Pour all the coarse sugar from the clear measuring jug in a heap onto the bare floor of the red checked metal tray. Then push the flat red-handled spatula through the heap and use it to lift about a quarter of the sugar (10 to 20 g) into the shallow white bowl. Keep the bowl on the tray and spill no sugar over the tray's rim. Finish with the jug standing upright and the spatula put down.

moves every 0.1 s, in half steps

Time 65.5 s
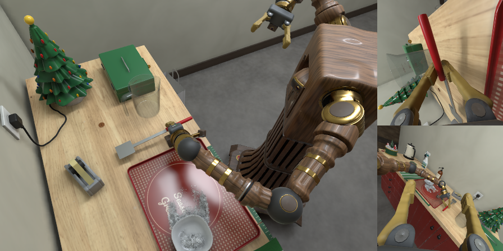C555 R566612416458507410411478540100e627600531 L487688379468557576534582453005e572656295

L501534498499500502500
L504524498
hold
L504502498
hold
hold
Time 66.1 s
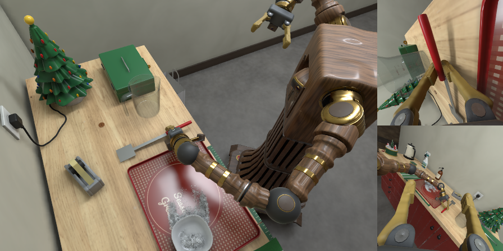C555 R567612416458507409411478540100e627600531 L487694378468557576533582453005e572658296

L503498499500500500514
hold
hold
hold
L504498498497500501500
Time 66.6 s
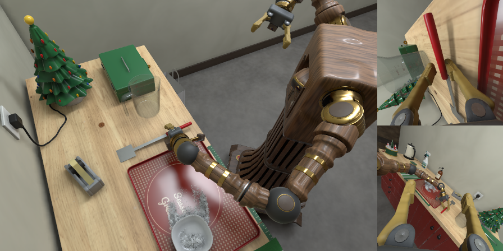C555 R567612416458507409411478540100e627600531 L486693379468557576534582453020e572658296

L504500498496500499500
L504500498491500496500
L503500499484502491500
L503500499476502486500
L503502499468504483500
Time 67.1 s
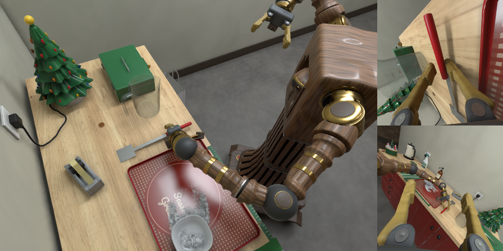C555 R567612416458507410411478540100e627600531 L486694379472565570537575445020e569656298

L504500498465504480500
L504500498462502481500
L504500498460502480500
L506502499460504480500e436488585
L508492498463504479500
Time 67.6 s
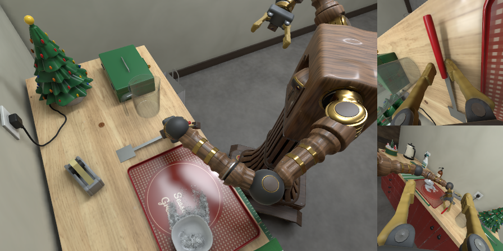C555 R567612416458507410411478540100e627600531 L487695378486586549545549425020e560651307

L514474497465504480500
L522444493471502485500
L528412491482502490500
L531398490492500497500
L530402492
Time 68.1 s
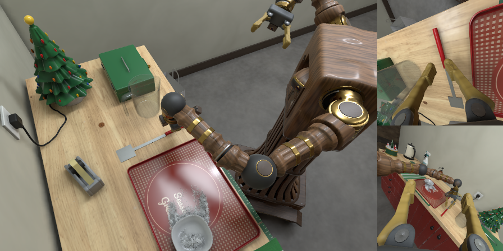C555 R567612416458507409411478540100e627600531 L491682377496595532547529417020e555643313

L525422493
L517446497
L511468498
L508486498
hold
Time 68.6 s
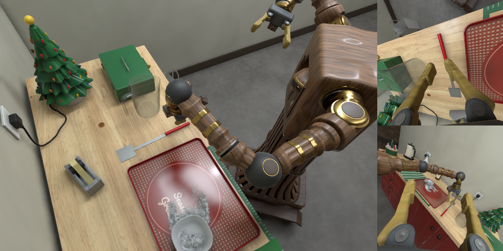C555 R566612416458507409411478540100e627600531 L494670376496595531548529417020e556638312

hold
hold
hold
hold
hold
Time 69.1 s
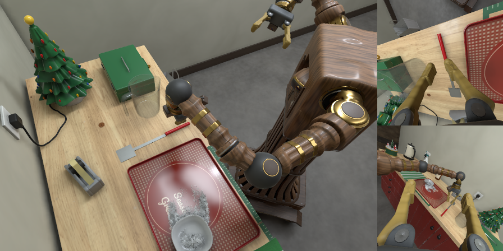C555 R567612416458507409411478540100e627600531 L494670376496595531548529417020e556638312

hold
hold
hold
hold
hold
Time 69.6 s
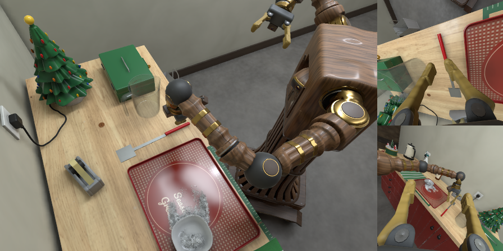C555 R567612416458507409411478540100e627600531 L494670376496595531548529417020e556638312

done
